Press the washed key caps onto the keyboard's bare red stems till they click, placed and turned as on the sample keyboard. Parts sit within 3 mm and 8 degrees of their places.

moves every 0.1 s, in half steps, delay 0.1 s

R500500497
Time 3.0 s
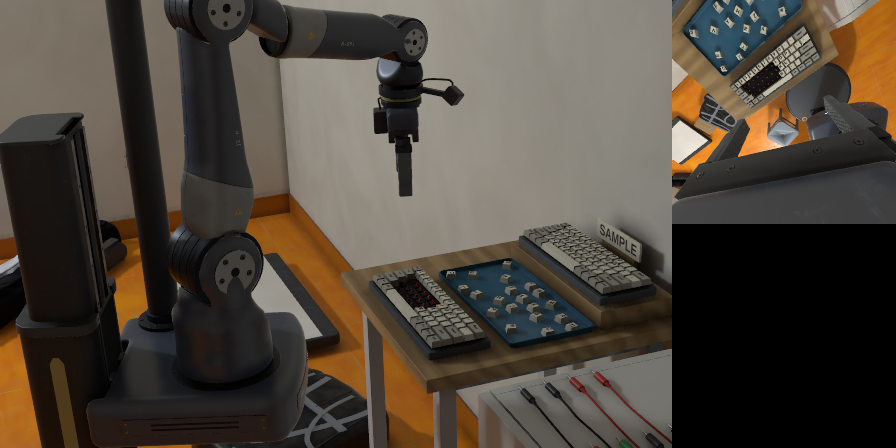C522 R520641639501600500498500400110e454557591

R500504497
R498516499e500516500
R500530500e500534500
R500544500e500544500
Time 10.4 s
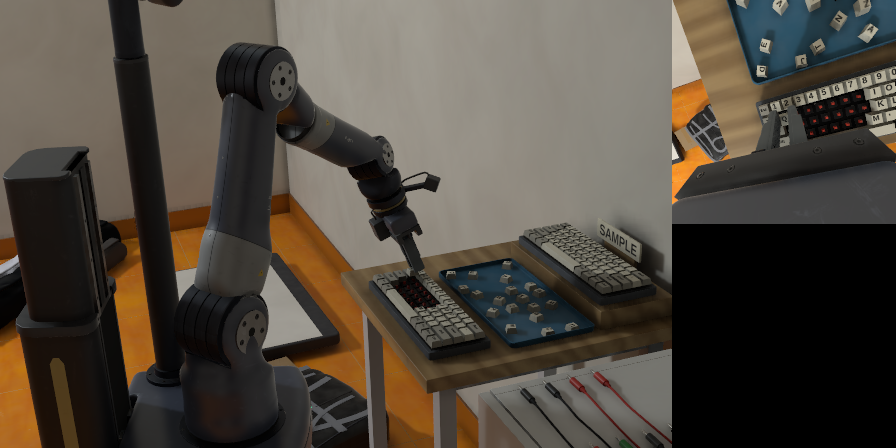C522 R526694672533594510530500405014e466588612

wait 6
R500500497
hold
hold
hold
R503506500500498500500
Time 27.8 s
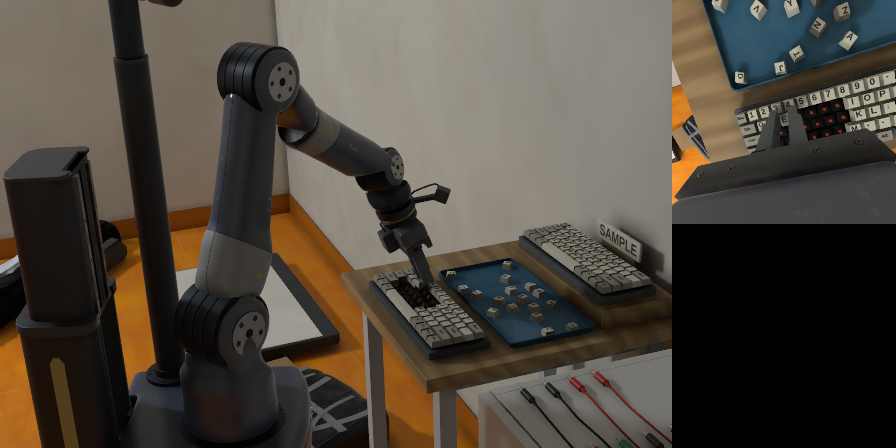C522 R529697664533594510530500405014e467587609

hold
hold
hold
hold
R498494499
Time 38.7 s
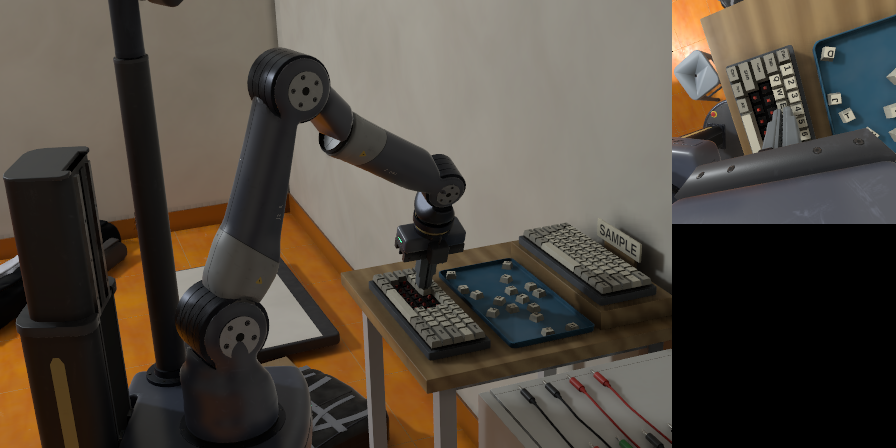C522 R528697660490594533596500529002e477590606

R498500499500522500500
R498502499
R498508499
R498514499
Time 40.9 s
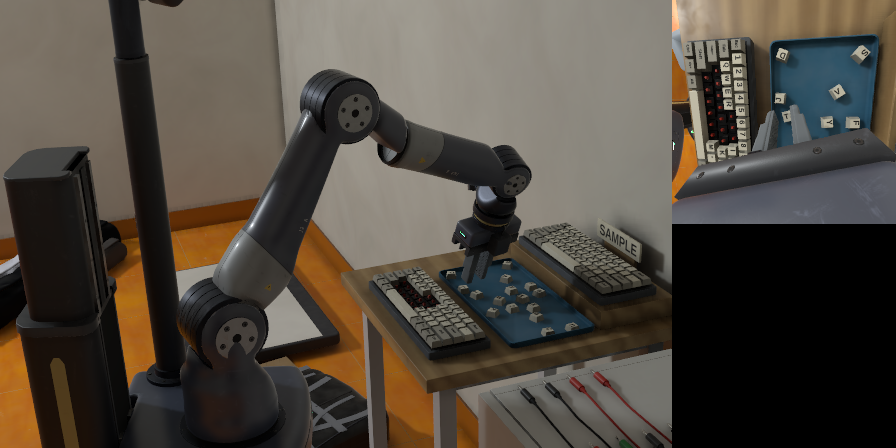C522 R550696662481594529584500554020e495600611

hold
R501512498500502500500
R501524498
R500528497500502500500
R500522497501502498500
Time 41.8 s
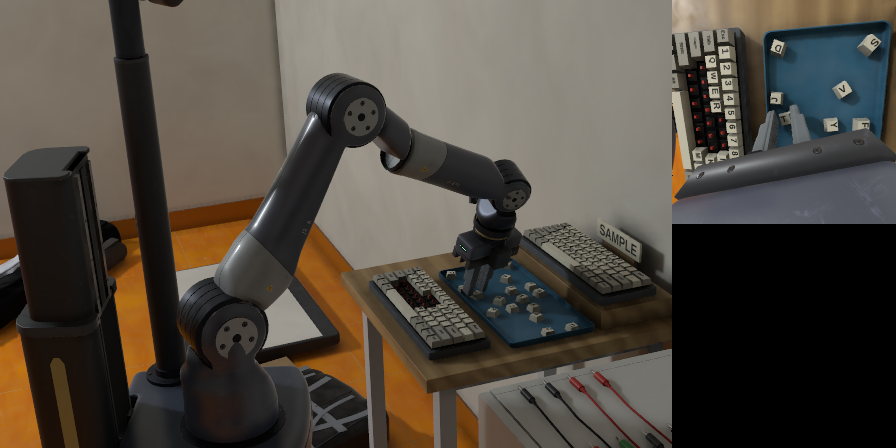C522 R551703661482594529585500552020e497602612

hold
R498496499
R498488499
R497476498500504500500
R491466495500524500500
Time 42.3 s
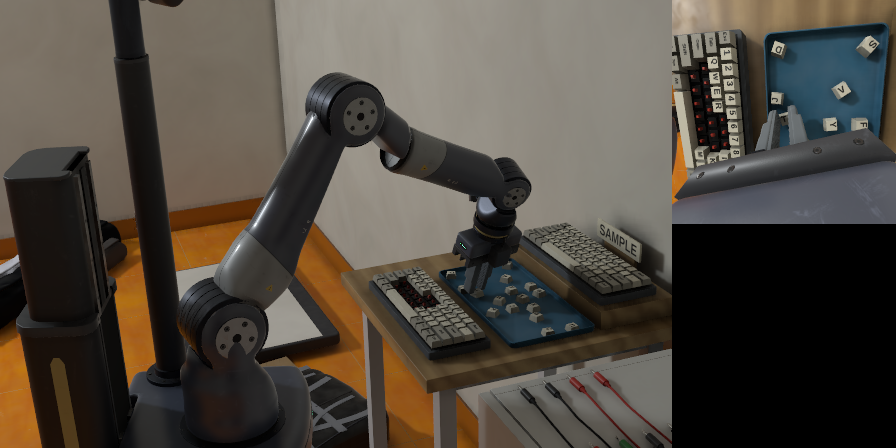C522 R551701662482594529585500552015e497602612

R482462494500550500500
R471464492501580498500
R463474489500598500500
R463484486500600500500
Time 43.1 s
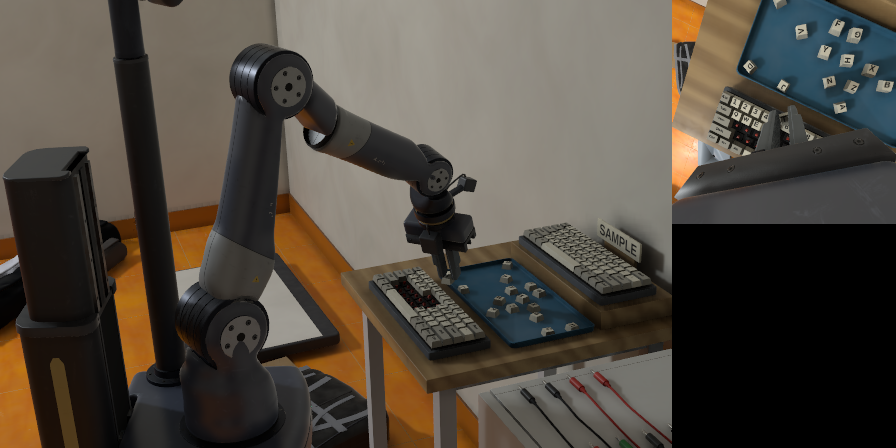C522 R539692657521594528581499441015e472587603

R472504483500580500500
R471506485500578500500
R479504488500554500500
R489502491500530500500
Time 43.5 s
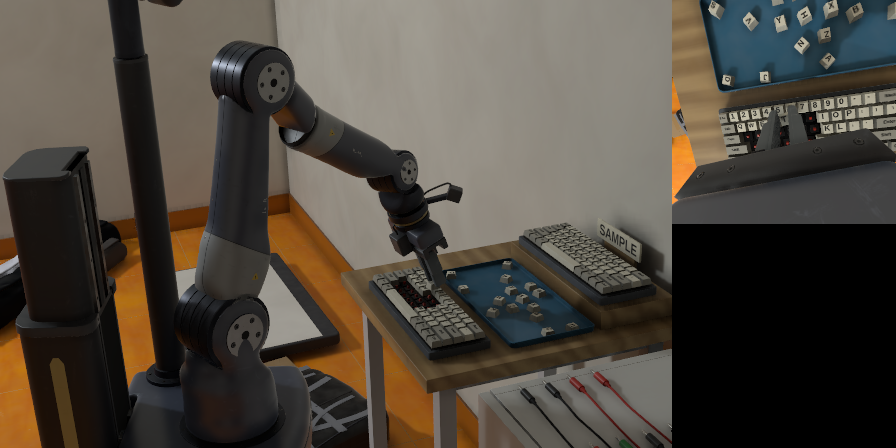C522 R533694655532594513537500407015e465586603

hold
hold
hold
hold
R498500499500502500500
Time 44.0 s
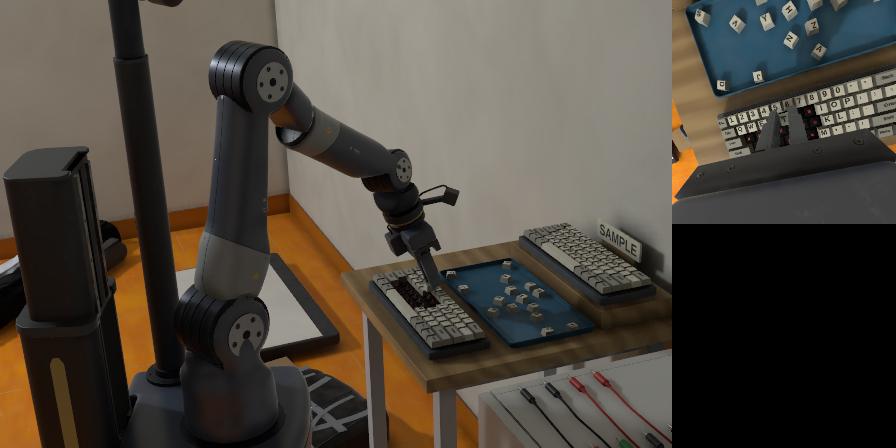C522 R532694654533594510530500405015e464586603

hold
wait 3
R501498498
hold
hold
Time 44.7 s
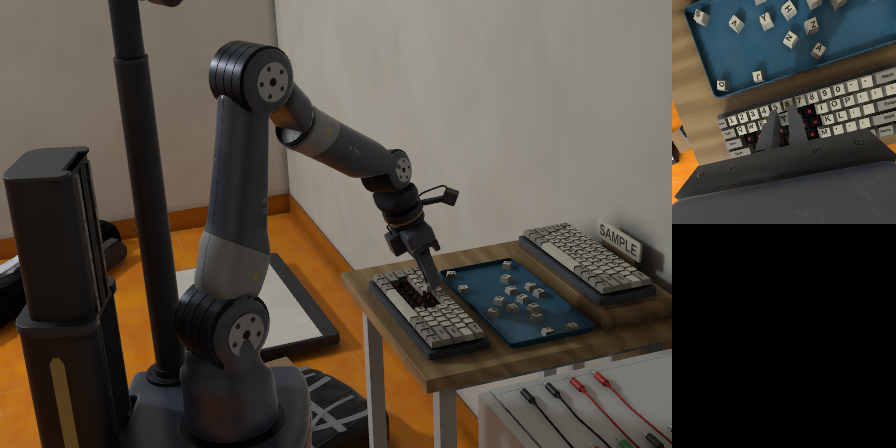C522 R532694654533594510529500404015e465586603

R500500497
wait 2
R498506499502498501500
R497512500502496501500
R499514502
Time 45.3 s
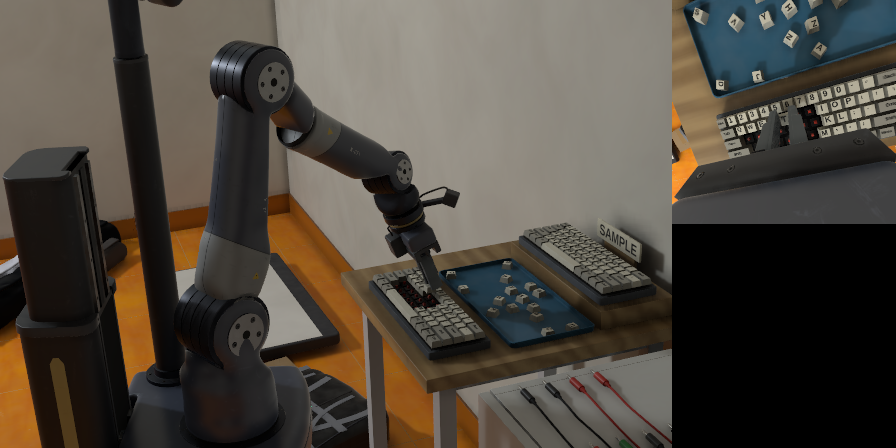C522 R532695654533594511530500405015e465586603

R498512499
R500508497
R500502497500500500504
hold
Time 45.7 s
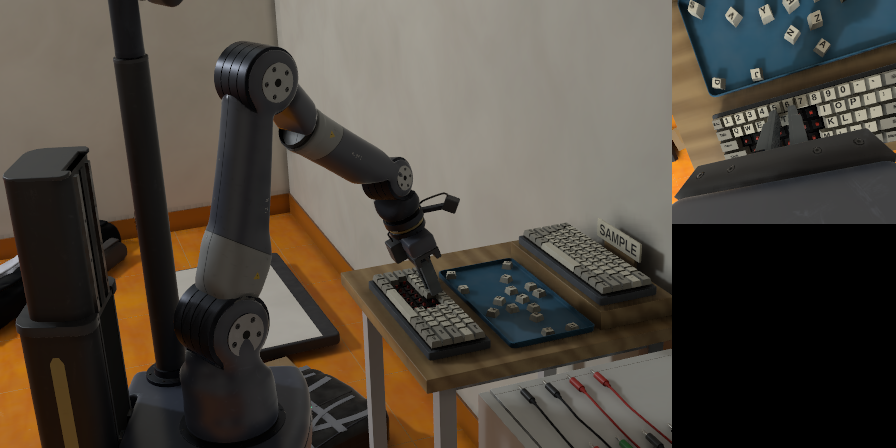C522 R532697654533594511531500405015e466586604

hold
R500494500
R500488500
R498486499
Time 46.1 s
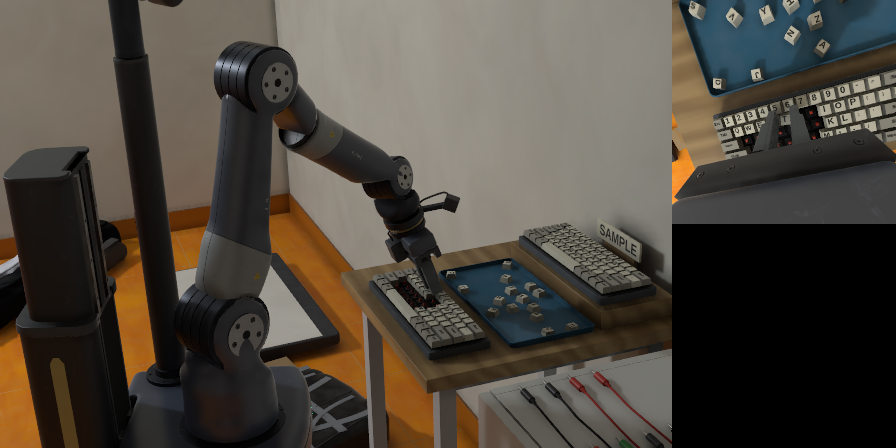C522 R532697654533594511531500405019e466586604

R500490497500500500488
hold
hold
hold
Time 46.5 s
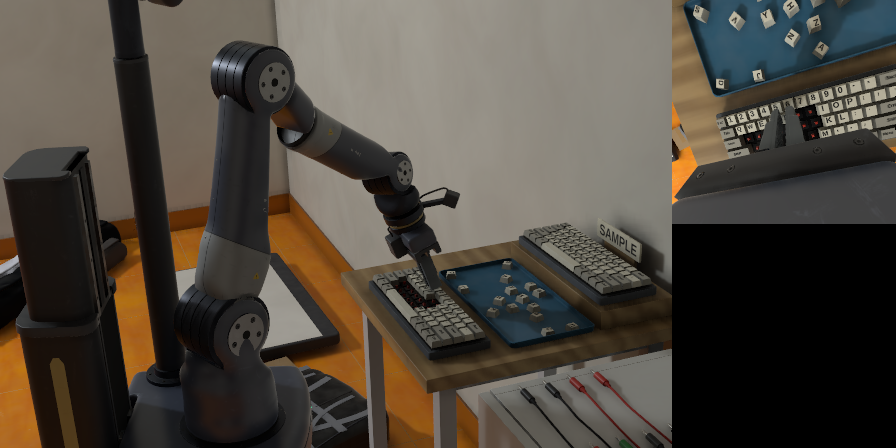C522 R532695654533594511531500405004e465586603

hold
R498498499
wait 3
R501506498
R501514498
R500512497
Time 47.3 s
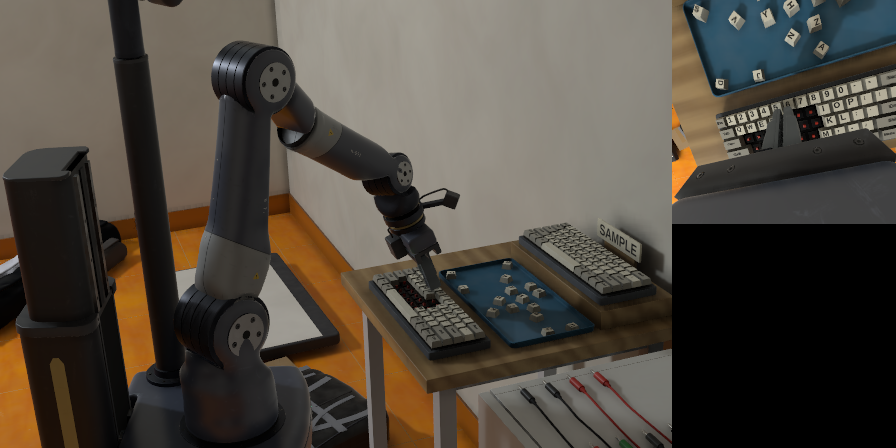C522 R532696654533594511531500405003e465586604

R498506499500498500500
R498502499500488500500
R497502500500478500500
R498502499500482500500
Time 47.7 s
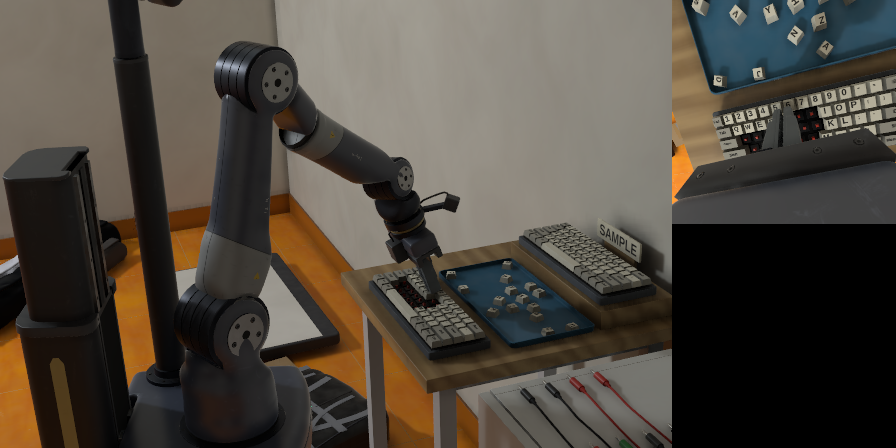C522 R532697654532594512534500406003e466586604

hold
R498508499
R498514499
R498516499
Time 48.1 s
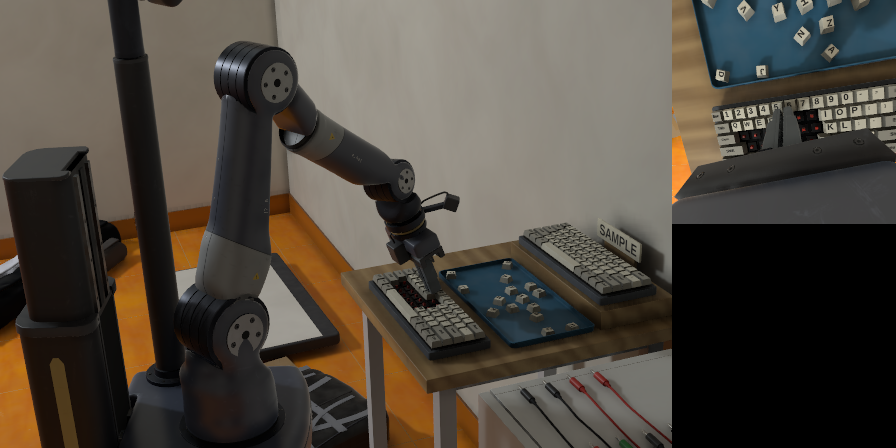C522 R532697655532594515542500409003e466586604

R498514499
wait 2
R498500499
R501486498499500502517
R518478504
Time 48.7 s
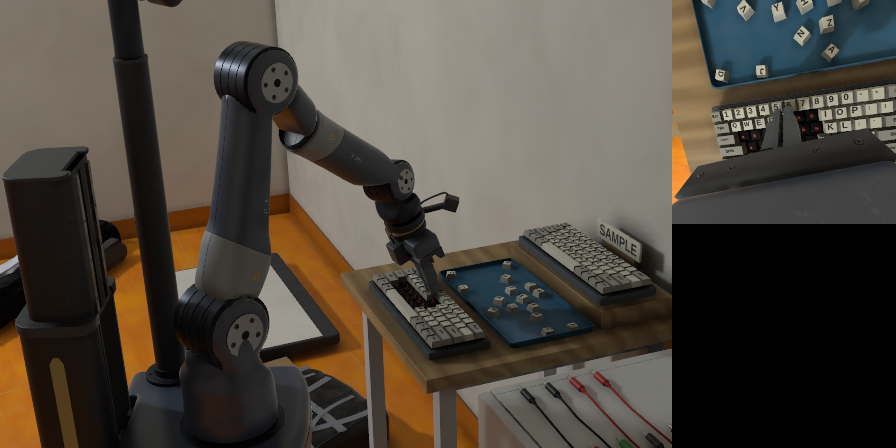C522 R532698655532594515542500409003e466586604

R539476508
R572484516500502500500
R601488521
R611496524500502500500
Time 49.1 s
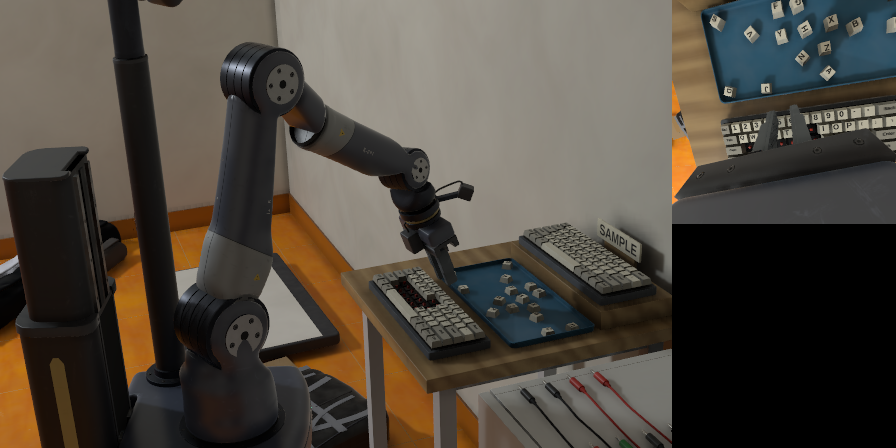C522 R541693657531594514541500409020e470588606

R609504523
R589512519501502498500
R570518514
R539514508
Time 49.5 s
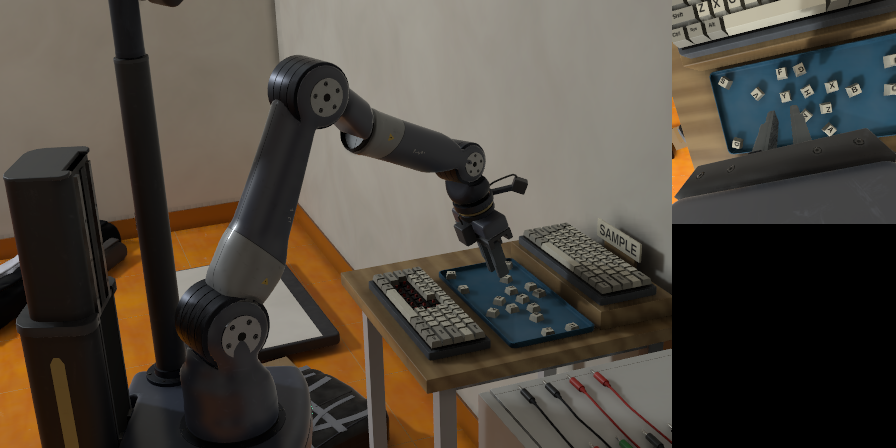C522 R564694662531594513540500408020e486595613

R519506502
hold
hold
hold
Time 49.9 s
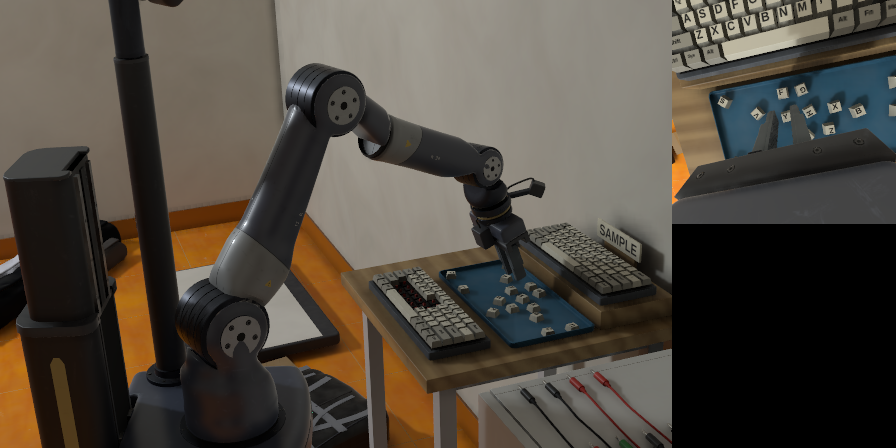C522 R570696663532594514540500408020e490598615

hold
hold
R498512499
R500524500
R498526499
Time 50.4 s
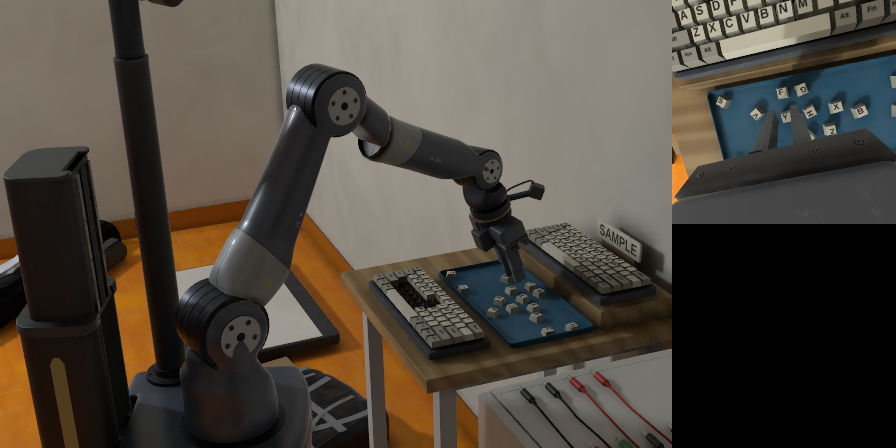C522 R570698663532594514540500408020e490599615

R498520499
R498514499
R498506499500500500492
hold
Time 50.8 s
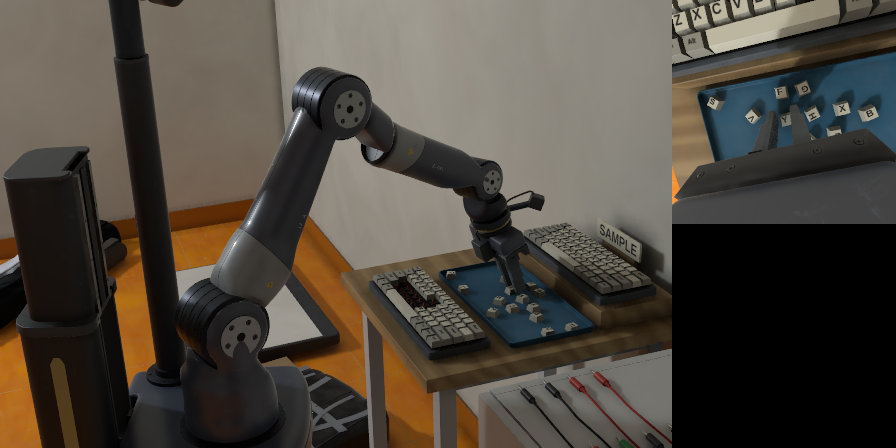C522 R570703663532594514540500408020e492600616

hold
hold
R500496497
R500486497
R495474496
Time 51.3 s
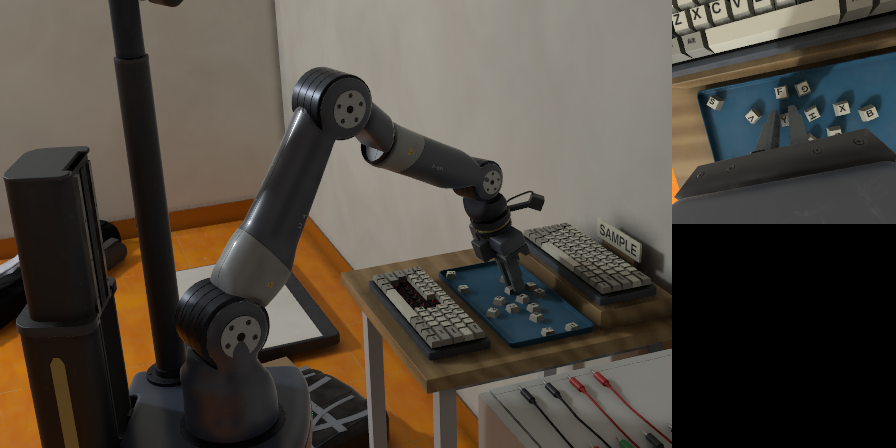C522 R570702663532594513540500408015e492600616

R479466491500502500500
R460462483500504500500
R430464473500506500500
R404474463500508500500
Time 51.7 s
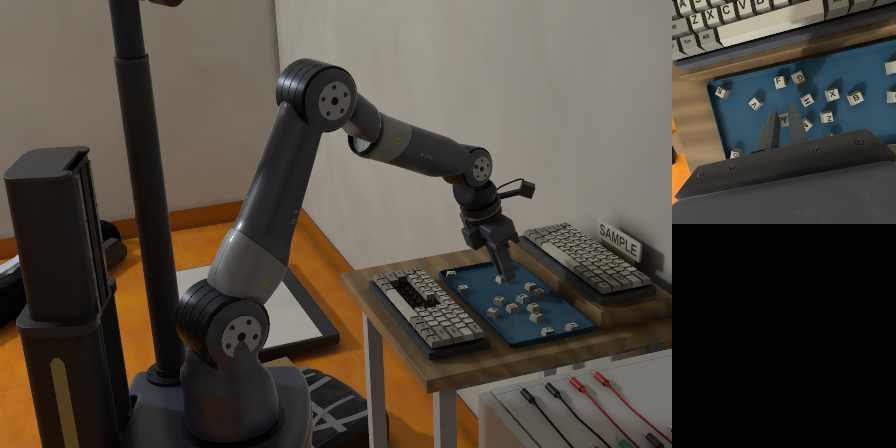C522 R566696662532594513538500408015e487596613

R390484459500508500500
R393496459499508502500
R410504465500508503500
R434508474500506503500
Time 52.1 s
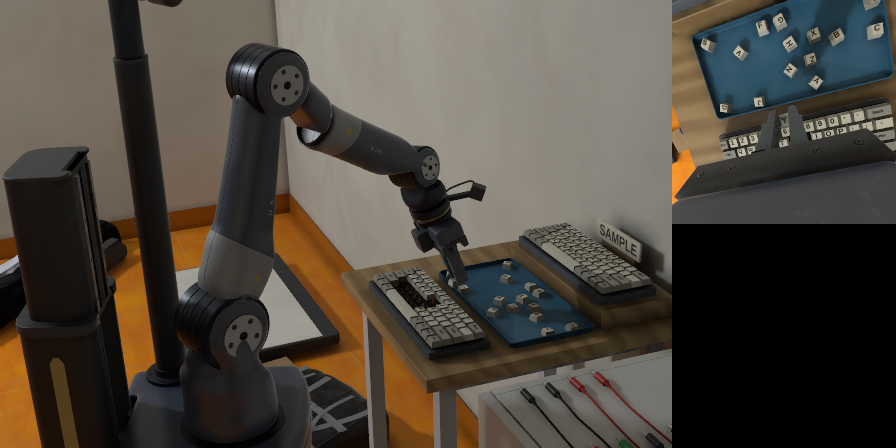C522 R541693653533594511532500405015e470587605

R460508483
R481506492500502500500
R492502497
hold
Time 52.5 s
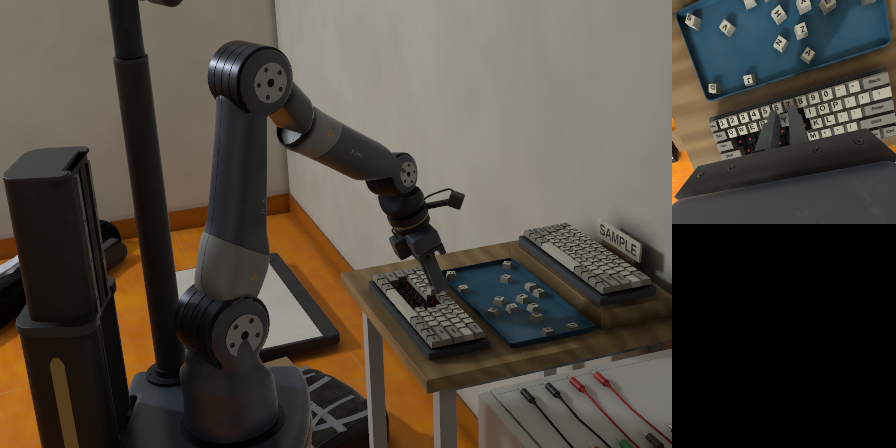C522 R534694650533594510530500404015e464585601

hold
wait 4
R501504498
R501512498
R501514498
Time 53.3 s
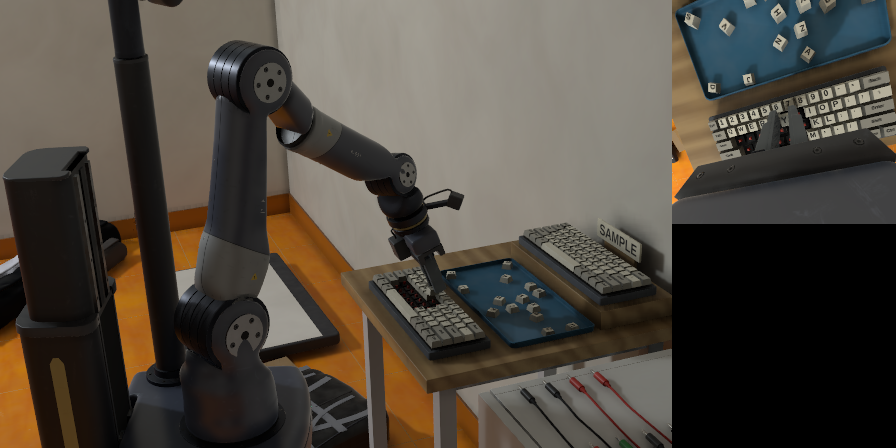C522 R534694650533594510530500404015e464585601

R500512500
hold
R498502499500498500504
R500500497
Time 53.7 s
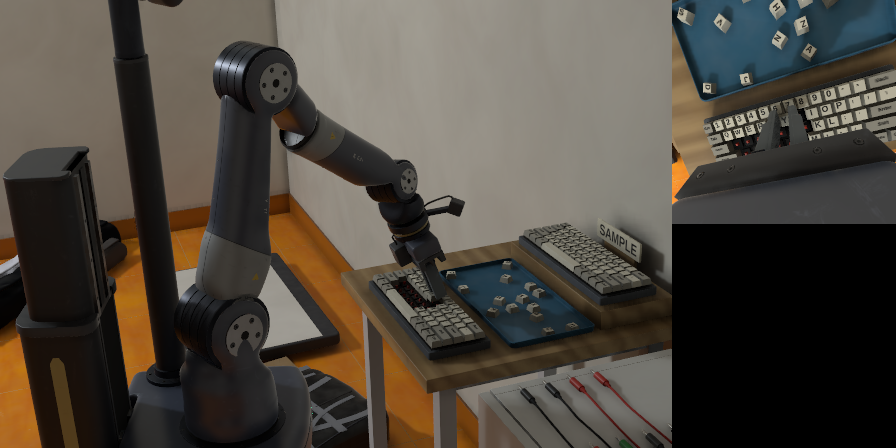C522 R534697650533594510530500404015e466586603

R500498497
R500494497
R498488499
R498488499
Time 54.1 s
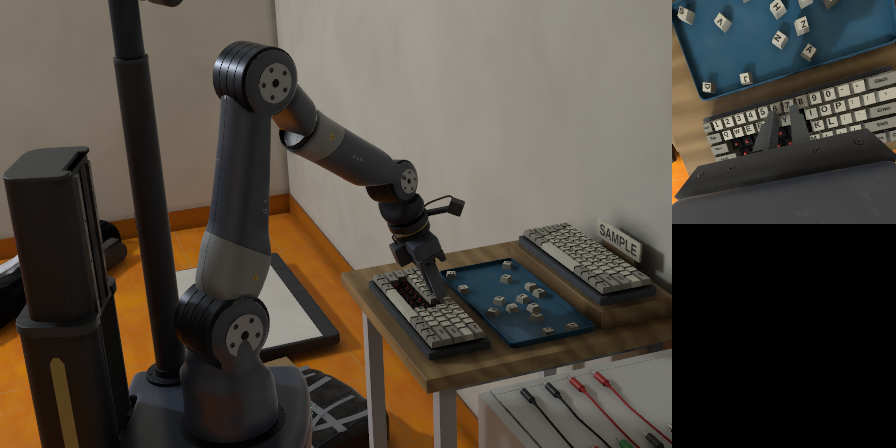C522 R534697650533594511530500405019e466586602

R498490499500500500488
hold
R500496500
hold
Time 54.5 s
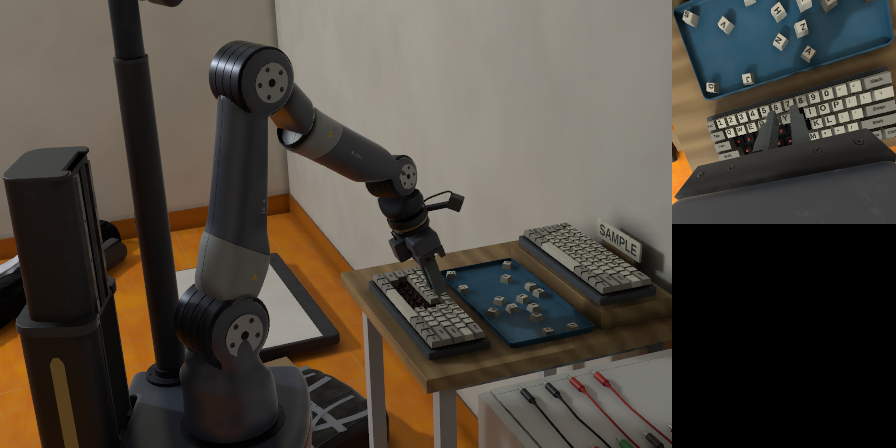C522 R534695650533594511530500405019e465586602

hold
R500500497
hold
hold
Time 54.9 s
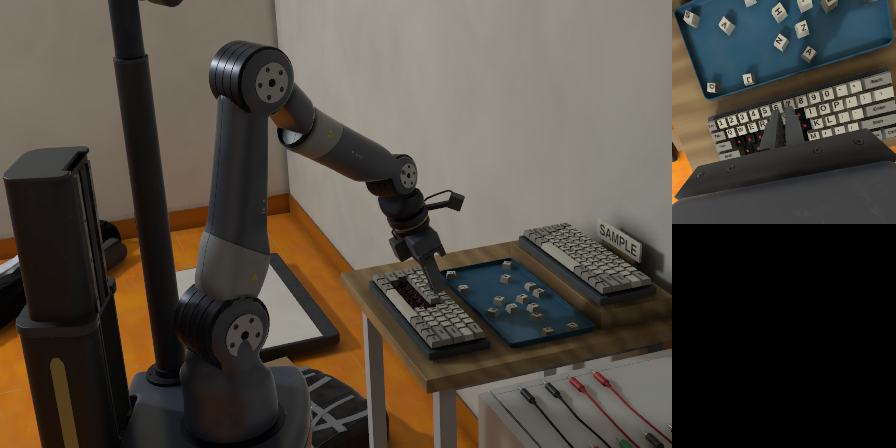C522 R534695650533594510530500405004e465586602

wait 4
R498506499
R498514499
R498518499
R501518498
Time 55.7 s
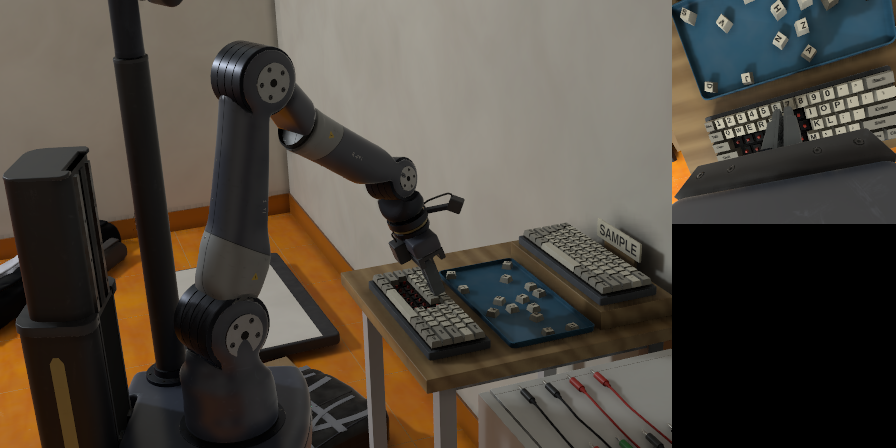C522 R534697650532594510530500405004e466586602

R500514497
hold
hold
R500498497
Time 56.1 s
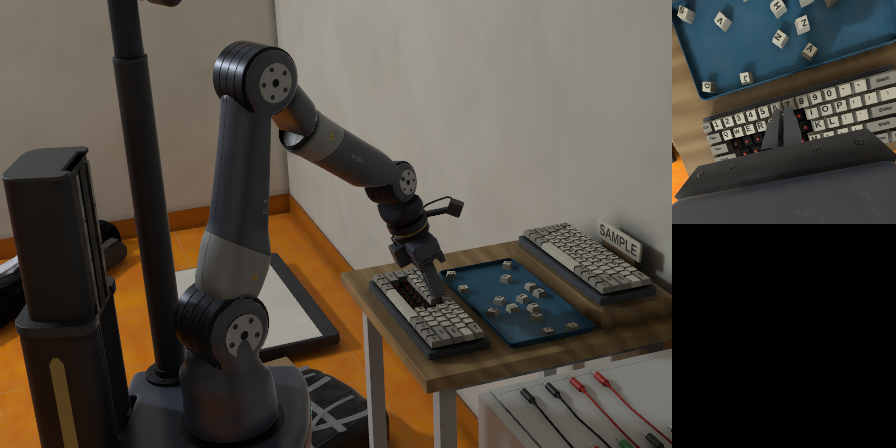C522 R534698650533594511530500405004e466586603

R502486497500498500516
R516476492500488500500
R531476486500472500500
R549482480500456500500
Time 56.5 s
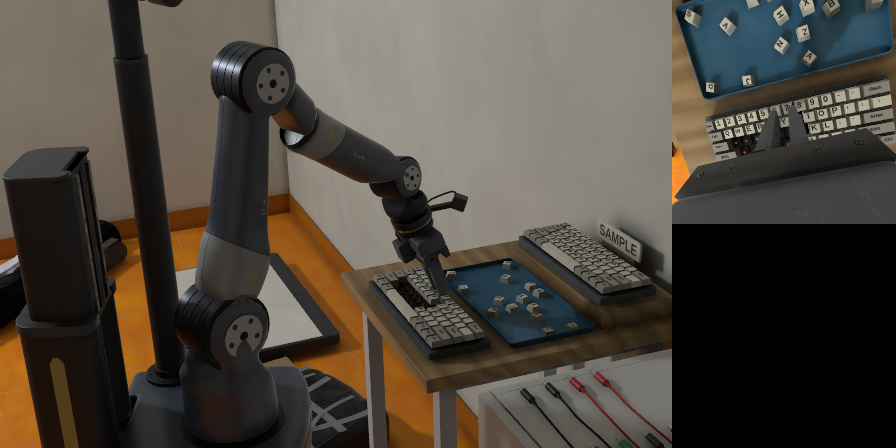C522 R536694649532594513537500407019e465586601

R562488473500442500500
R570494469502434501500
R572498467502432501500
R576498465501430498500
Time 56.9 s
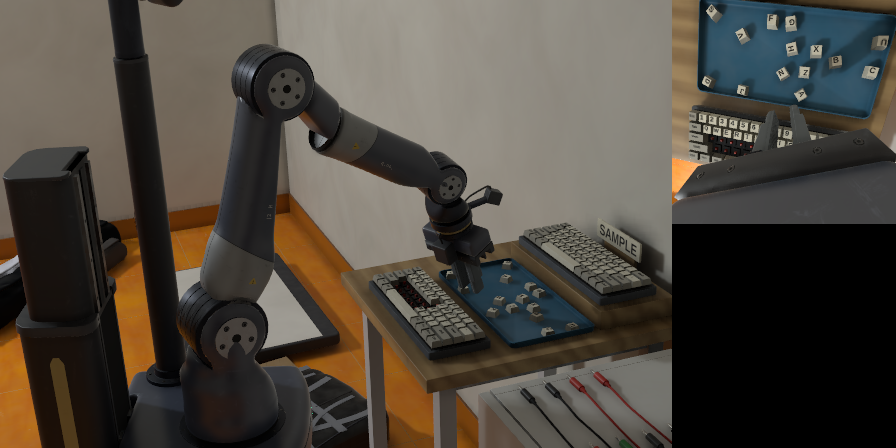C522 R550692643523594525572501431020e472587599

R583498463501422498500
R593498456501410498500
R596502453501410498500
R593506453500412497500
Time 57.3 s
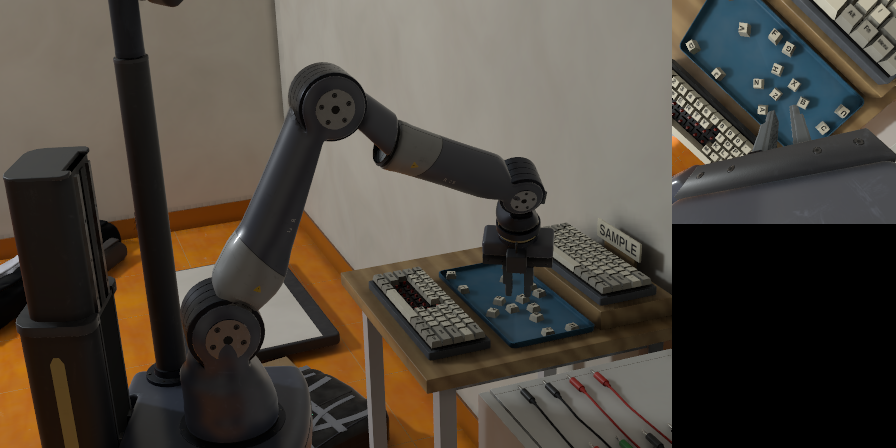C522 R569692634504594534599501485020e491595598

R574512461500428497500
R554516471501446498500
R536514480500464500500
R517508491498482499500
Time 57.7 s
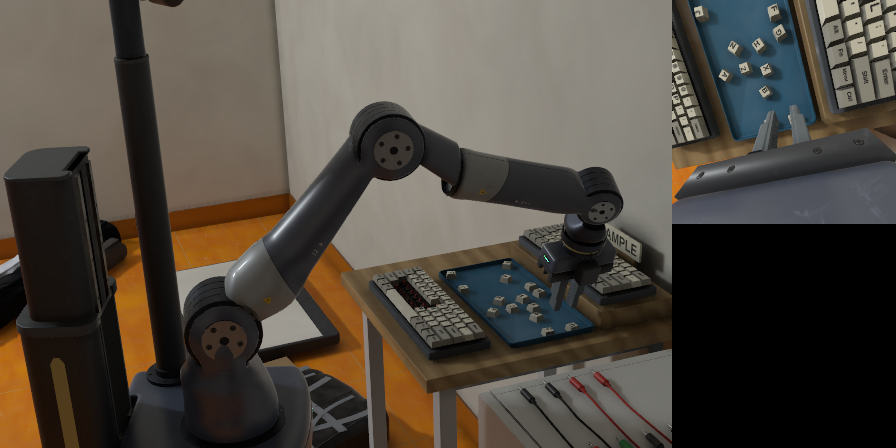C522 R584696627488594533594500534020e511610596

R505500497
R500498497501498498500
hold
hold
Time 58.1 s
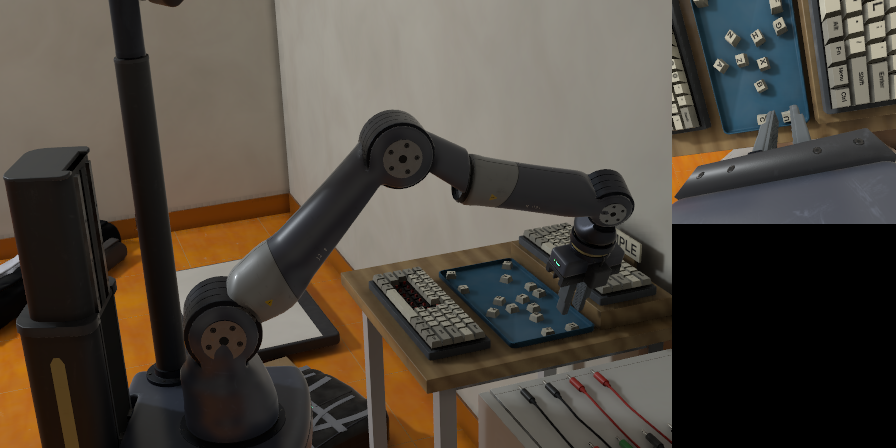C522 R586696626487594532592500539020e514613596

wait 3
R497498500
R497496500
hold
hold
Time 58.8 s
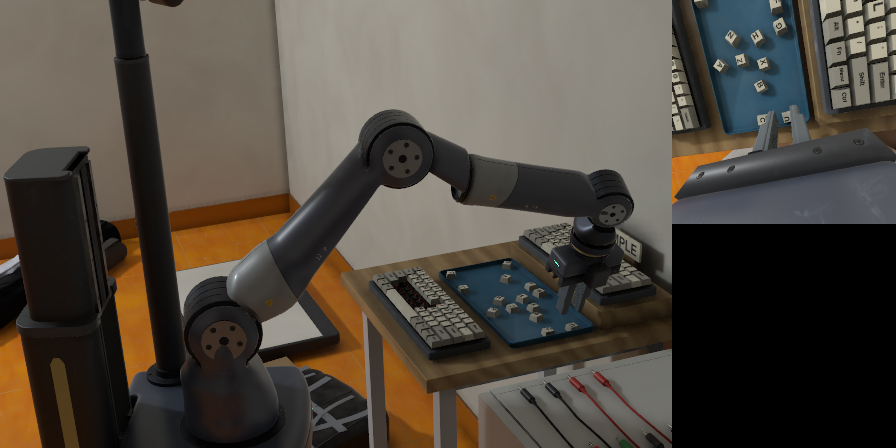C522 R586696626487594532592500539020e514613596

hold
R498512499
R498526499
R501528498
R498522499
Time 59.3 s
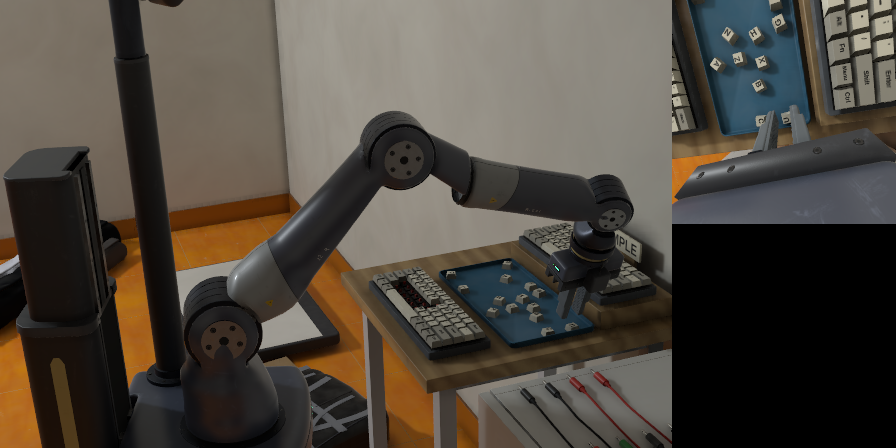C522 R586699626487594532592500539020e515614596

R498512499
R498504499500500500492
hold
hold
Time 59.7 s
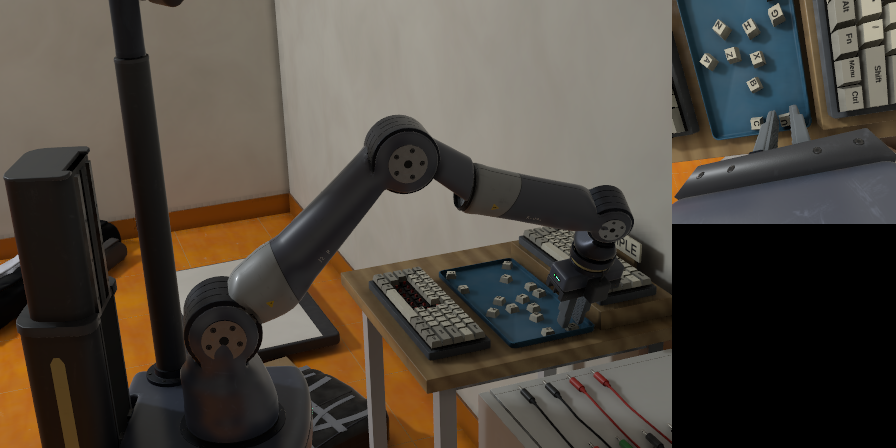C522 R586703626487594532592500539015e516615596

hold
R498496499
R498486499
R496474499500504500500
R489466504500518500500
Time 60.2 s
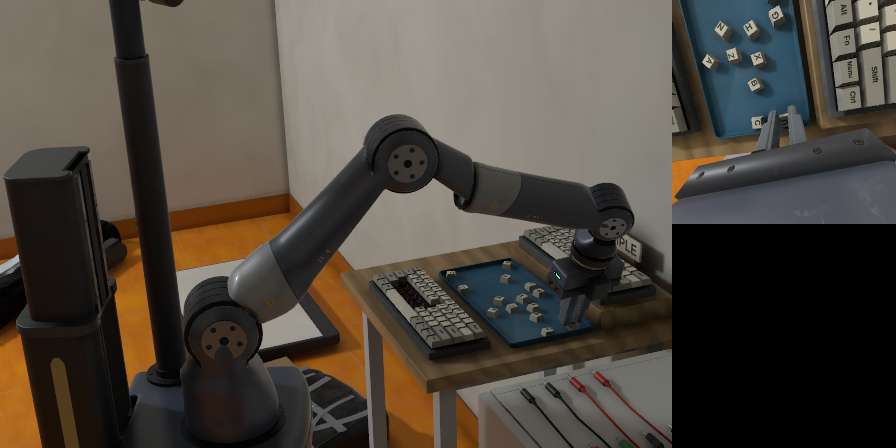C522 R586701626487594532592500539014e516615596

R480460510500536500500
R466464514498562499500
R455474518498586499500
R448482520500600500500
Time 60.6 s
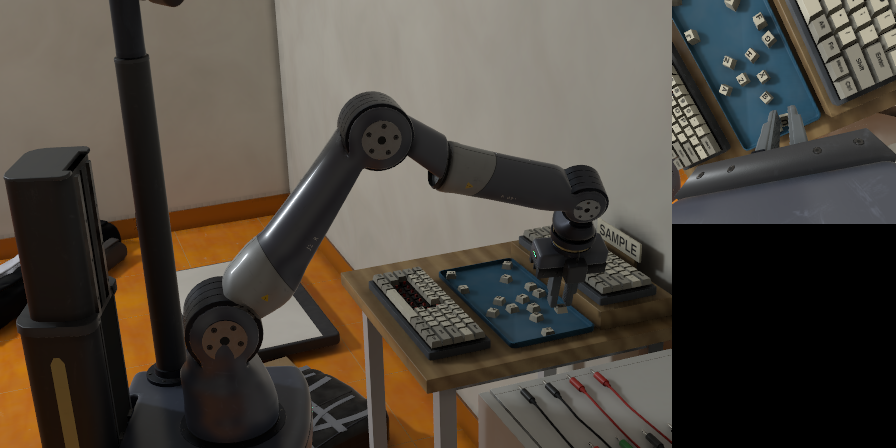C522 R582694628496594534599500512014e507606596

R447490519500604500500
R446494516500600500500
R452498513500590500500
R454500513500586500500
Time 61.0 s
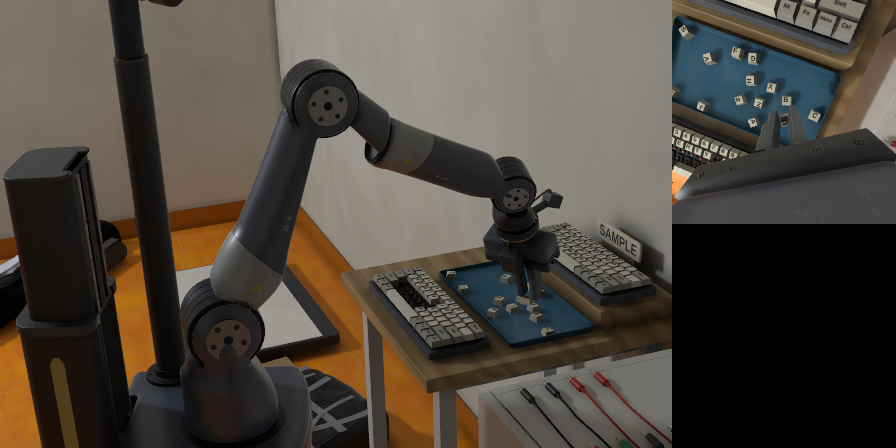C522 R569692633523594526575500434014e488593598

R456498511499582502500
R457498509499580502500
R457500509500580500500
R454500510500582500500
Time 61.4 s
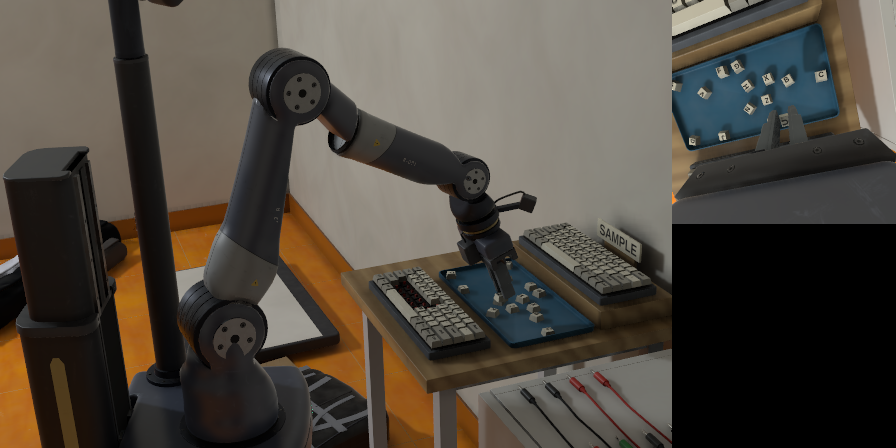C522 R560692636533594508524500403014e478589600

R453498508500584500500
R449498510500590500500
R442498513500598500500
R439502513498602499500
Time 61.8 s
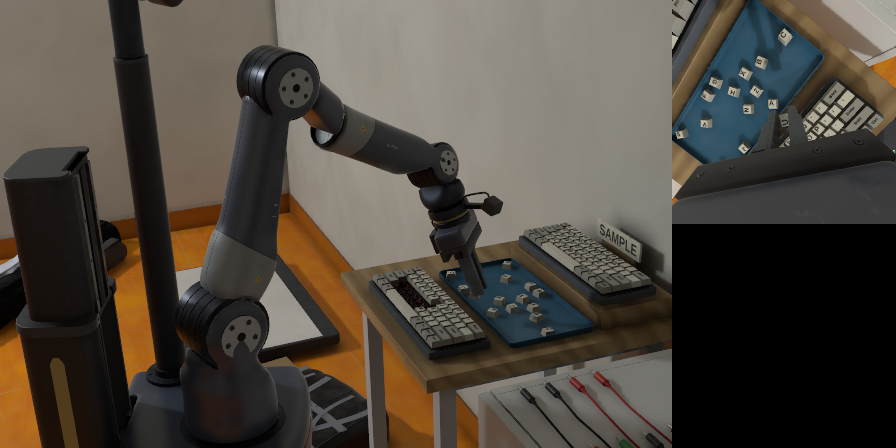C522 R549692639531594486460500408014e474589605

R438506515500602497500
R443508514501590498500
R457506509500566500500
R471504505500544500500
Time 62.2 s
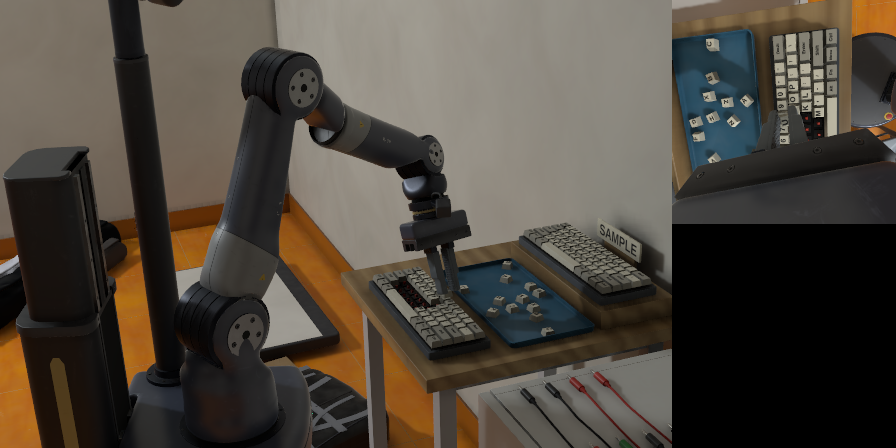C522 R536693642516594469411500455014e475591612

R485504503502524501500
R494502501502508501500
R497500498500502500500
hold
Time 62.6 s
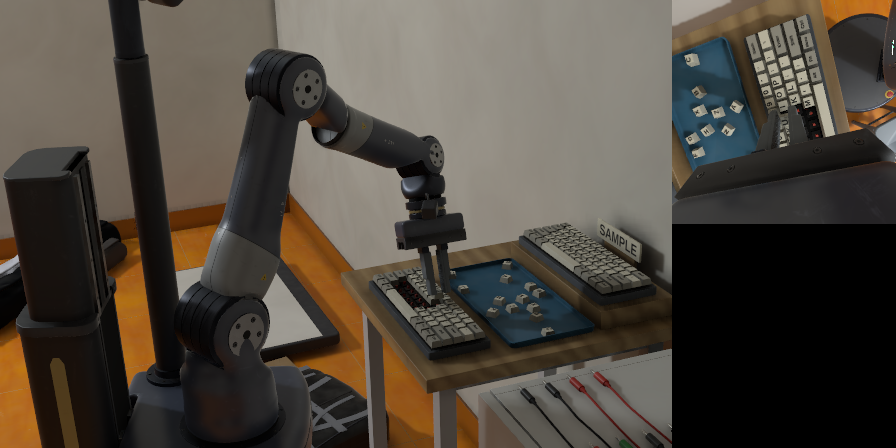C522 R533694643510594467405500470014e476592614

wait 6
R501498498
hold
R500500497
hold
